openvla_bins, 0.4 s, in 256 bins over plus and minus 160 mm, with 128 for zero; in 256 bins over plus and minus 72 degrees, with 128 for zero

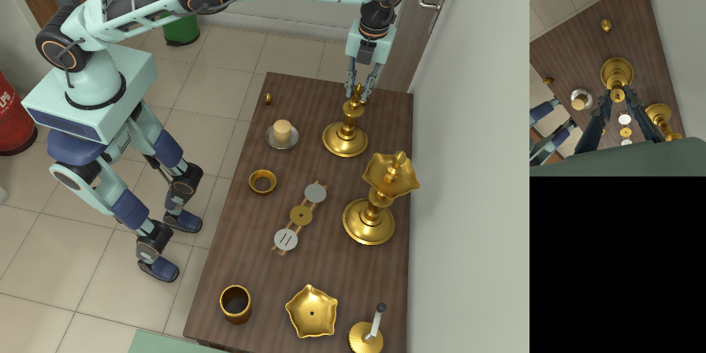R 239 -221 999, 2 54 84, 92 31 -22, 26. Base. Camera 932, -1 -54 -84

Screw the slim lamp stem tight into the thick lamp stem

128 128 128 129 169 195 36 128 128 128
